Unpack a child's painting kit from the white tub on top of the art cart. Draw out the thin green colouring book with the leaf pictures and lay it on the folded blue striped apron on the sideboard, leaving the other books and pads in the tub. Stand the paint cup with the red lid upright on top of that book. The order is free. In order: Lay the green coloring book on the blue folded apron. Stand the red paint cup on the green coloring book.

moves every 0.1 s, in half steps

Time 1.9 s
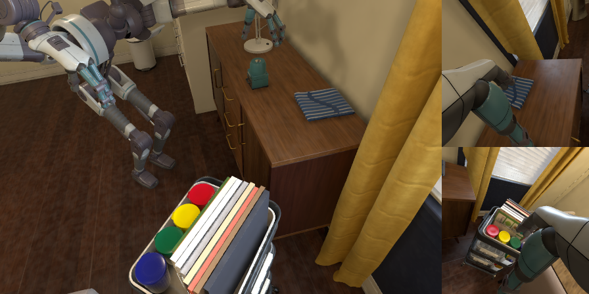C544 R403600417499600500584500446119t521486652i530630654m506630655e270569450 L531616517500600500416500555119t522514652i530370654m506370654e516610637

hold
R504504493498500496500t500503501i500497501m500496500 L499492502
R508512484495500493500t500507501i500493501m500493500 L496480507498500499500
R517524467490500487500t500510501i500490501m500490500 L491460511497500495500
R524534452487500479500t500510500i500490500m500490500 L489444517495500493500
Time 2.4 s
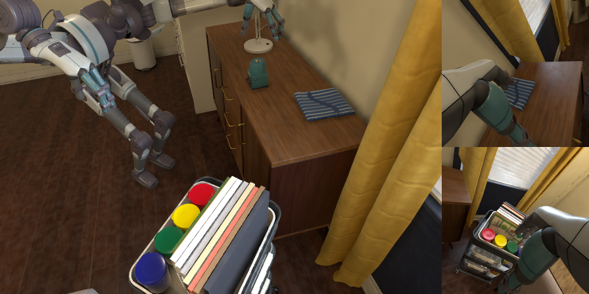C544 R406604412507600495584492447105t522496653i530620655m506621654e269574449 L530610519502600498416503555119t522514652i530370654m506370654e515608637

R530542442483500473500t500510500i500491500m500490500 L485428521496500492500
R535548433481500469500t500510500i500490500m500489500e485558487 L482416524495500491500e493460515
R540552429480500468500t500511500i500490500m500489500e490530497 L480408528493500489500e492454516
R544554427478500467500t500511500i500490500m500489500e497544487 L482406532493500489500e491456514
R552558431480500473500t500511500i500490500m500490500 L483406530495500491500e492460509
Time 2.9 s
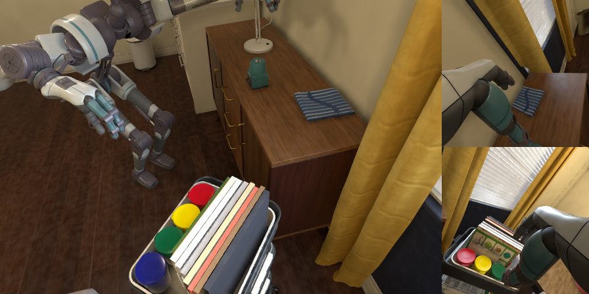C544 R417616393533592479578460451071t521512653i530604655m506604655e267588445 L526587526511599493417513554119t522514652i530370654m506370654e514598641

R562564434485500480500t500510500i500490500m500490500 L484408526494500492500e491460511
R567560441492502488500t500510500i500489500m500489500 L485418521494500492500
R565552455t500509500i500489500m500489500 L487430523496500492500
R562544463500502500500t500509500i500489500m500489500 L488438521496500492500
R559542469502500504500t500509500i500489500m500489500 L490450515497500495500
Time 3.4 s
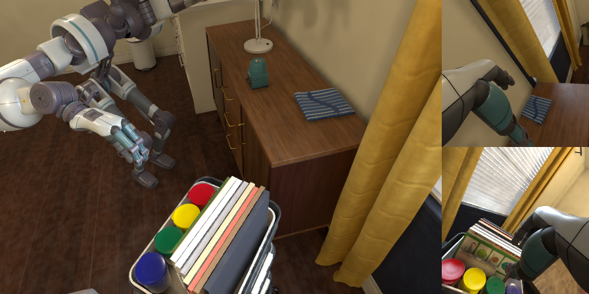C544 R434630380539589476575454452039t521527653i530586655m506586655e281614431 L522567532519597488418522553119t522514652i530370654m506370654e512589643

R563542474504500508500t500510500i500493500m500495500 L493460512497500495500
R565540478507502511500t500509500i500494500m500495500 L494466511
R572548476507502514500t500501499i500496499m500498499 L497472510497500497500
R580554472505500512500t501508498i500491498m500494499e617574477 L495476509e493484505
R577560473505500509500t500502500i500499500m500498500 L496486505
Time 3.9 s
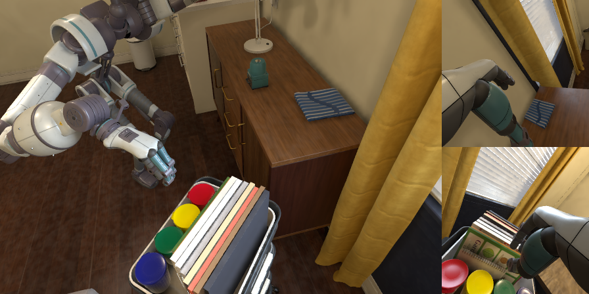C544 R453643374530594482579465450018t522538652i530575654m506578654e309643422 L521559534521597486419526553119t522514652i530370654m506370654e510585643

R566558474t500503500i500498500 L499494502
R553556473500502503500t500509498i500495498m500497499
R542552477t499500500i500502500m500500501
R530542483498500499500m500501500
R519530487497500497500
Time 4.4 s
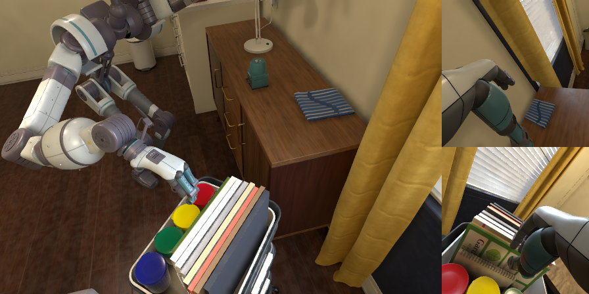C544 R465656368528594482579467449018t521539652i530577654m506578654e325653421 L521559534521597486419525553119t522514652i530370654m506370654e510584644

R509514492
L500500500
hold
hold
R511506493
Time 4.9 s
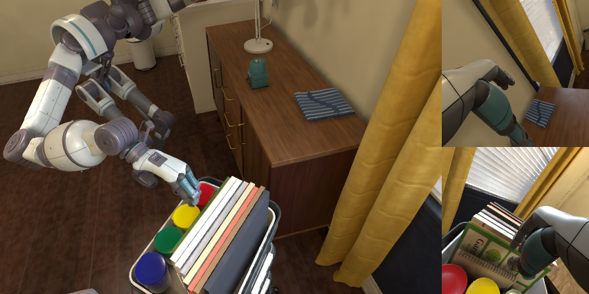C544 R466657367529594481579466449019t521538653i530578654m506578654e325654421 L521559534521597486419525553119t522514652i530370654m506370654e510585643

R520512485500498500500
R526514485
R521514487
R513514490
R507512495
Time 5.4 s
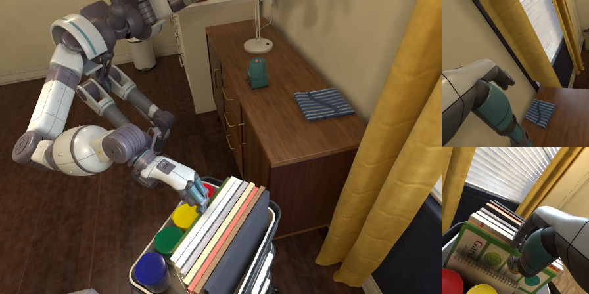C544 R471661364529594482580466450019t521538653i530578654m506578654e331656422 L521559534521597486419525553119t522514652i530370654m506370654e510585643

R501510498
R500510500
hold
R496504502m500500501
R489504507
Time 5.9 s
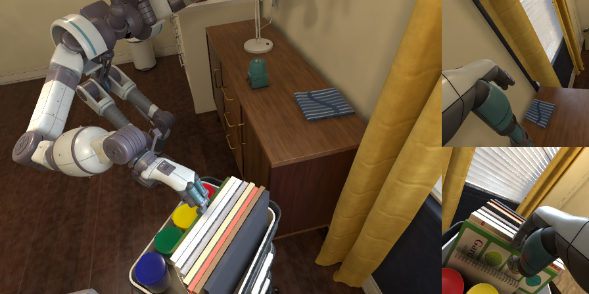C544 R471662364529594481580466450019t521538653i530578654m506579654e331657422 L521559534521597486419525553119t522514652i530370654m506370654e510585644

R484504510
R479504513m500499500
R477506515e466490500
R474504515
R479504513
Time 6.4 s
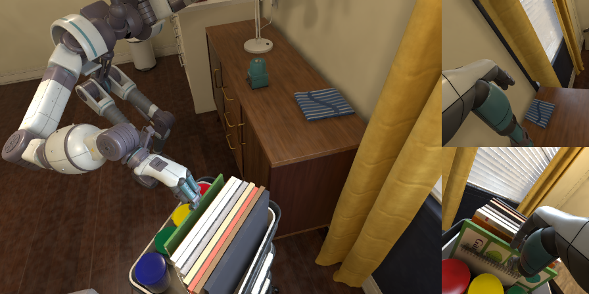C544 R464662368529594481580465450019t521538653i530578654m506578654e323655422 L521559534521597486419525553119t522514652i530370654m506370654e510585644

R488504508
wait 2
R500502500
hold
R503494497
R507488495m499500501
